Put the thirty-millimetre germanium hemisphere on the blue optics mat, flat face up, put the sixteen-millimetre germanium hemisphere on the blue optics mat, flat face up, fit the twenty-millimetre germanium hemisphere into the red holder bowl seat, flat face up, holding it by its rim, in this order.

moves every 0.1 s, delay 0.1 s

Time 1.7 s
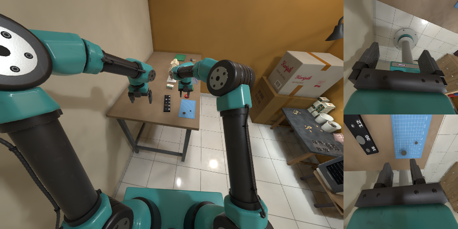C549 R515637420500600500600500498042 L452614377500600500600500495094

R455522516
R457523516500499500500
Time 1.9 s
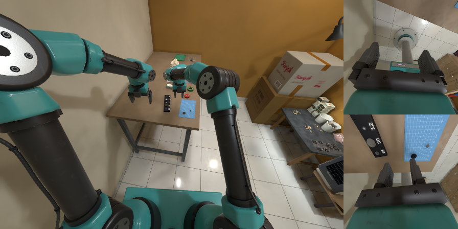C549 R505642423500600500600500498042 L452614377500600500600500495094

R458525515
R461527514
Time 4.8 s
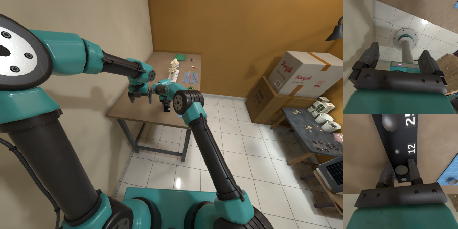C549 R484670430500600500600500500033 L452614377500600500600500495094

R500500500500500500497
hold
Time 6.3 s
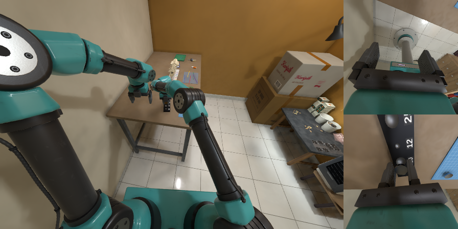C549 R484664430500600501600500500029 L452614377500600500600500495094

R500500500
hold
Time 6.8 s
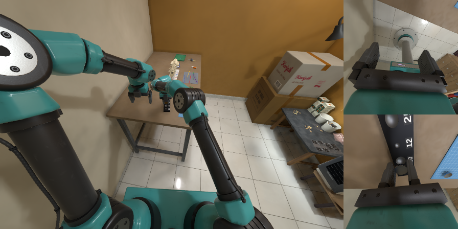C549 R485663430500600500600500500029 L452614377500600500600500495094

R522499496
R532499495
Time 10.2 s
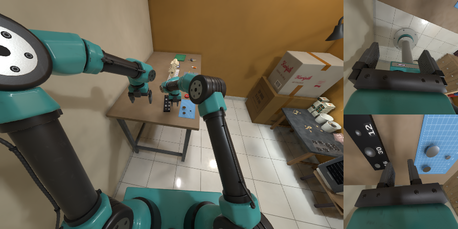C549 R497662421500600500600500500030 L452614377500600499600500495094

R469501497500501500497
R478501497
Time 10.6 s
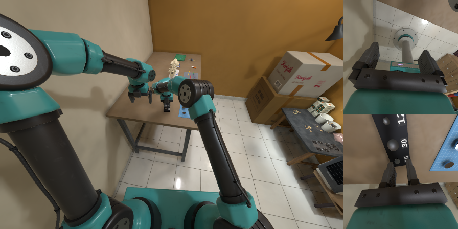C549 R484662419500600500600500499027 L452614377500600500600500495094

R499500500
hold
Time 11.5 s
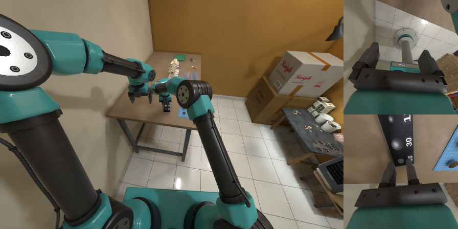C549 R484664419500600500600500499027 L452614377500600500600500495094

R499518500
R500515500
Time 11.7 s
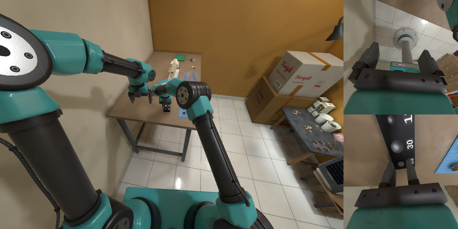C549 R484669419500600500600500499027 L452614377500600500600500495094

R500509501
R500505500
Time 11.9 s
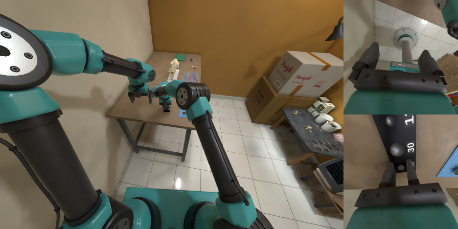C549 R484671420500600500600500499027 L452614377500600500600500495094

R500502500
hold
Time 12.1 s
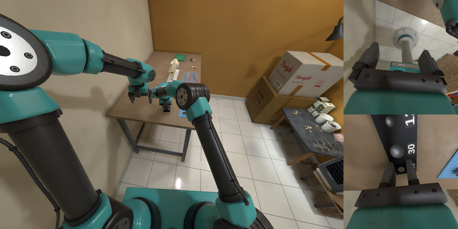C549 R484671420500600500600500499027 L452614377500600500600500495094

R500500500500499501497
R500500500500499501496
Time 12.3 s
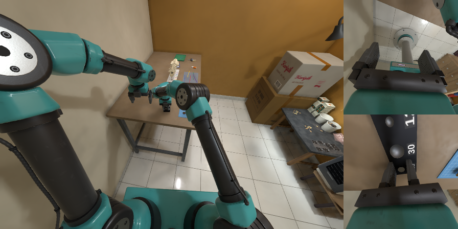C549 R484671420500600500600500500023 L452614377500600500600500495094

R500500500500500500497
hold
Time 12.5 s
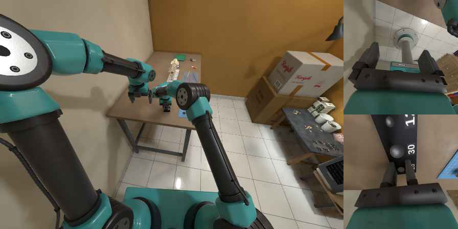C549 R484671420500600500600500500021 L452614377500600500600500495094

R500500500500500500497
hold
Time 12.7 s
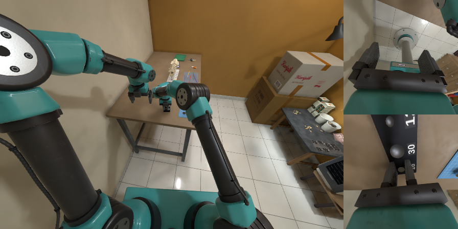C549 R484671420500600500600500500018 L452614377500600500600500495094

R500500500500500500497
hold
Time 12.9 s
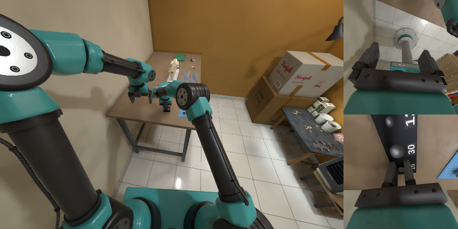C549 R484671420500600500600500500016 L452614377500600500600500495094

R500500500500500500497
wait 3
R500494500
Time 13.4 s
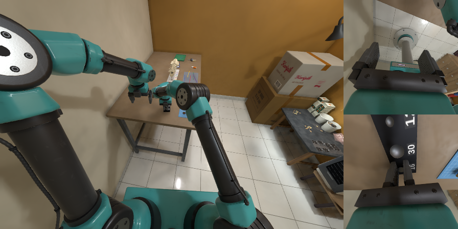C549 R484671420500600500600500500015 L452614377500600500600500495094

R500488500
R500486500
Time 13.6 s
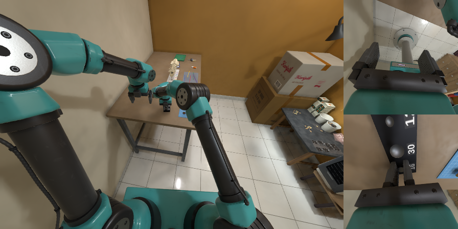C549 R484669420500600500600500500015 L452614377500600500600500495094

R500488500
R500493500
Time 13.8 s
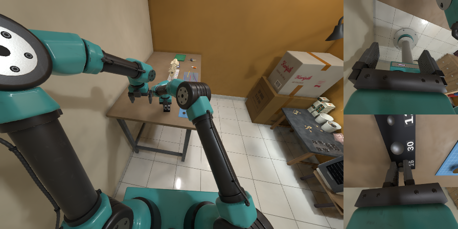C549 R484666419500600500600500500015 L452614377500600500600500495094

hold
R500500500
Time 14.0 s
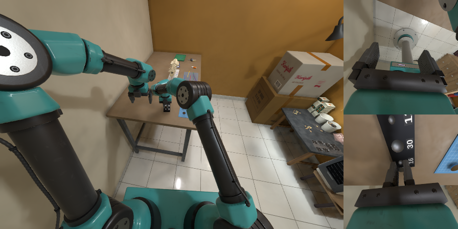C549 R484665419500600500600500500015 L452614377500600500600500495094

hold
R501500500
R505500503
R512500506
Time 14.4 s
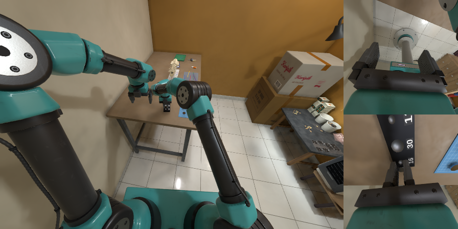C549 R484665420500600500600500500015 L452614377500600500600500495094

R523499511
R532498515
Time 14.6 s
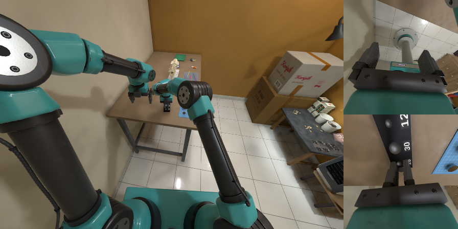C549 R489665422500600500600500500015 L452614377500600500600500495094

R541499519
R544499521
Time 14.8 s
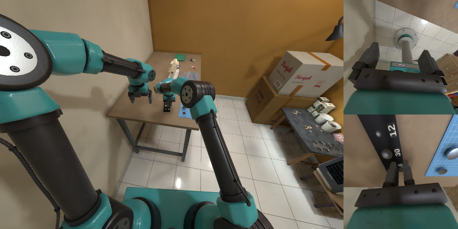C549 R497664426500600500600500500015 L452614377500600500600500495094

R547499522
R544500520
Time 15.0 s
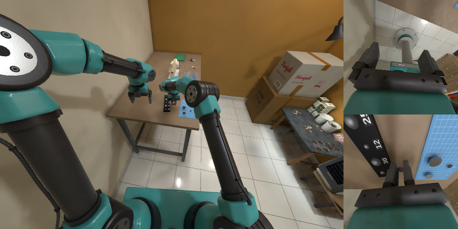C549 R508664431500600500600500500015 L452614377500600500600500495094

R540503519
R533507516
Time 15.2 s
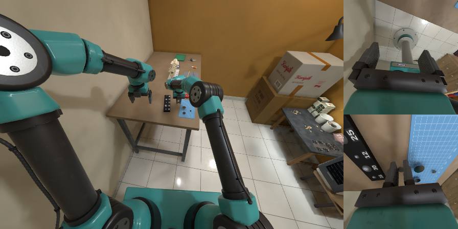C549 R517665435499600500600501500015 L452614377500600500600500495094

R524513512
R516517507
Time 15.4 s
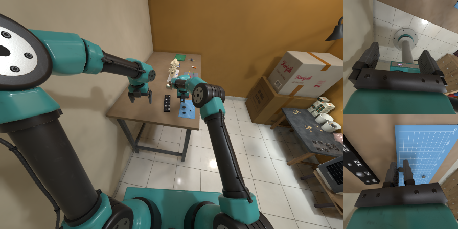C549 R522667438499600500600501500015 L452614377500600500600500495094

R508515504
R504511502
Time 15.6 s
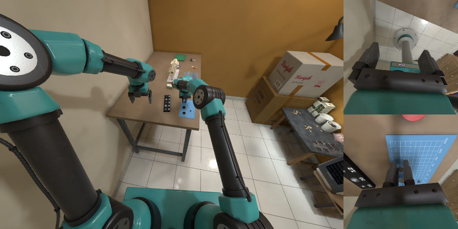C549 R524670438500600500600500500015 L452614377500600500600500495094

R500507500
R500503500
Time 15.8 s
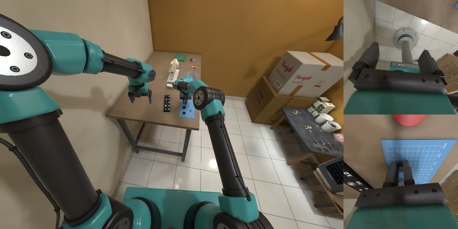C549 R525672439500600500600500500015 L452614377500600500600500495094

R500501500
hold
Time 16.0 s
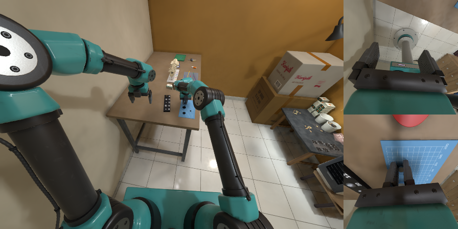C549 R525672439500600500600500500015 L452614377500600500600500495094

hold
R500501500500500500513
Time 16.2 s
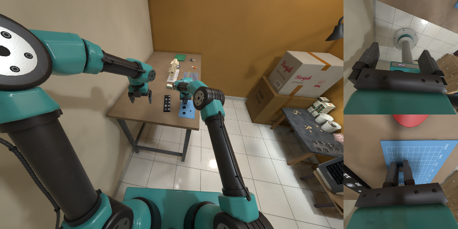C549 R525672439500600500600500500015 L452614377500600500600500495094

hold
hold
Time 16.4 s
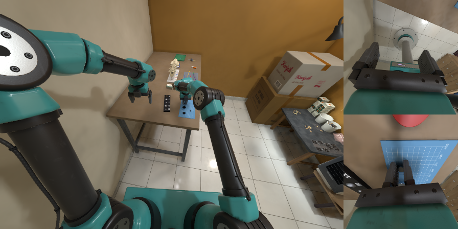C549 R525673439500600500600500500028 L452614377500600500600500495094

hold
hold
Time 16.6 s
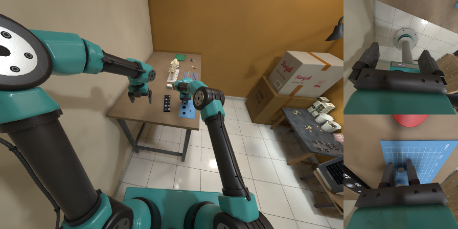C549 R525673439500600500600500500028 L452614377500600500600500495094

hold
R499494500
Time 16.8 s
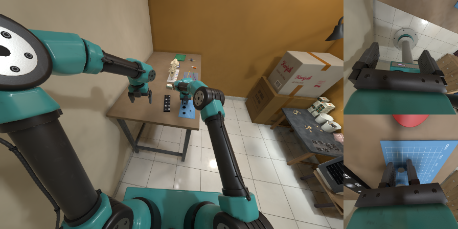C549 R525673439500600500600500500028 L452614377500600500600500495094

R498489501
R494484503502500500500
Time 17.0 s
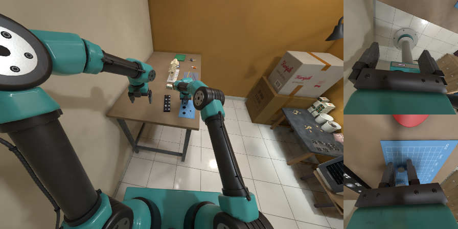C549 R524670439500600500600500500028 L452614377500600500600500495094

R489484506503500500500
R481485510506499500500
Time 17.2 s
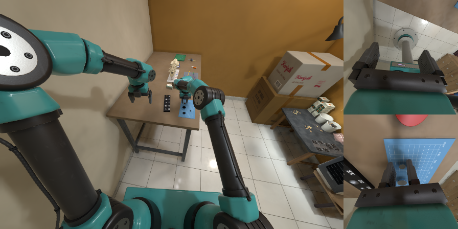C549 R522666440500600503600500500028 L452614377500600500600500495094

R474489513509498500500
R467492515513497501500
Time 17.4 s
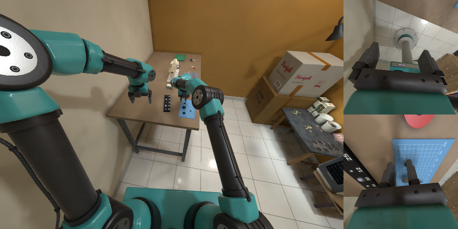C549 R518665442500600507600500501028 L452614377500600500600500495094

R464495517515497501500
R464497517516496501500
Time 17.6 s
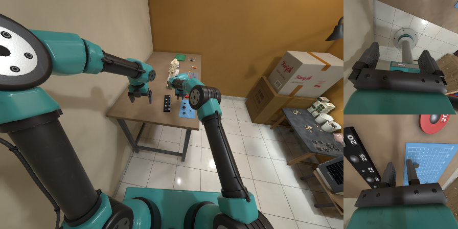C549 R509663447499598520600501503028 L452614377500600499600500495094

R464499517517496501503
R464499517517497501500
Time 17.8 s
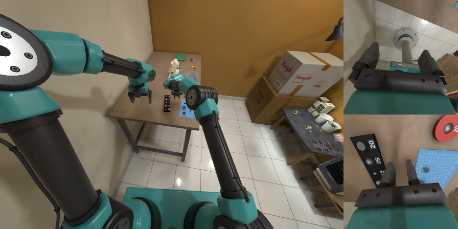C549 R501662450497595532600501506031 L452614377500600499600500495094

R464499517515497501500
R468499515513497501500
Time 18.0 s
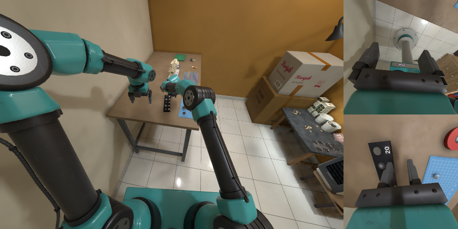C549 R493662454496591542600500509031 L452614377500600499600500495094

R474500512510498501500
R483500509506499501500
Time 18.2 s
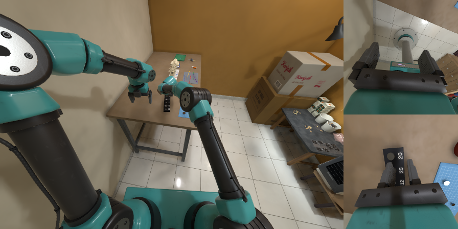C549 R488662456495588548600500510031 L452614377500600500600500495094

R489500506503499500500
R495500503
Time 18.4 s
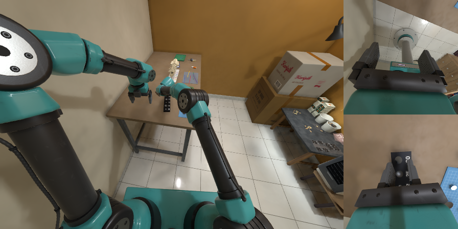C549 R485662458495586551599500511031 L452614377500600500600500495094

R498501501501500500500
hold
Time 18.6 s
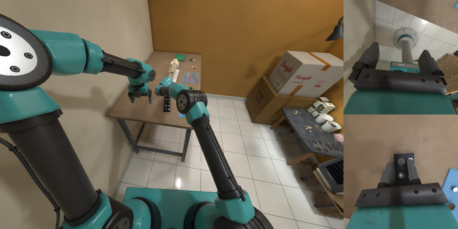C549 R484662458495586551599500511031 L452614377500600500600500495094

hold
hold
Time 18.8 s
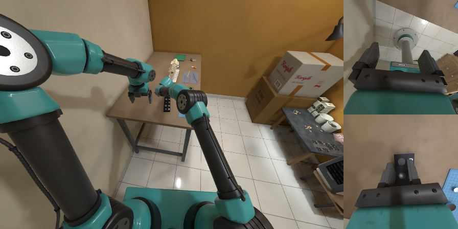C549 R484662458495586552599500511031 L452614377500600500600500495094

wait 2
R500503503
R499506508
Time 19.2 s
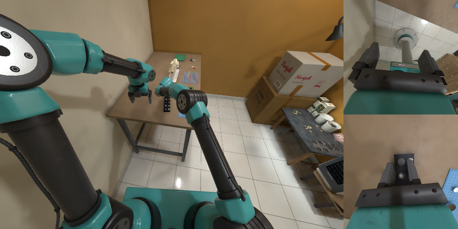C549 R484662459495585552599500511031 L452614377500600500600500495094

R499510512
R499512513
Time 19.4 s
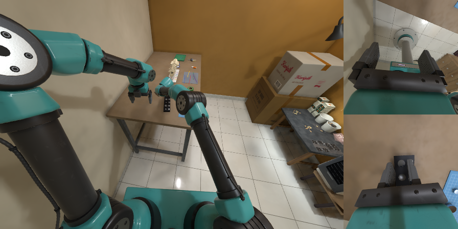C549 R484664461495586551599500511031 L452614377500600500600500495094

R499511510
R499507506
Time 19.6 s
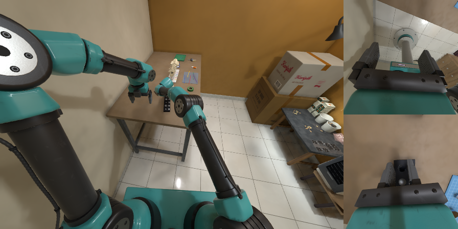C549 R484666463495586551599500511031 L452614377500600500600500495094

R500504504
hold
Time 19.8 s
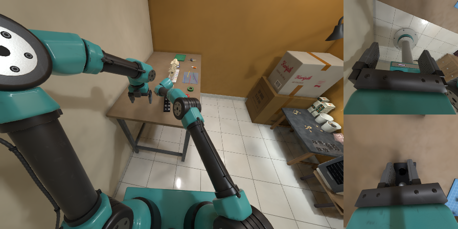C549 R484668464495586551599500511031 L452614377500600500600500495094

hold
R500499500500500500497
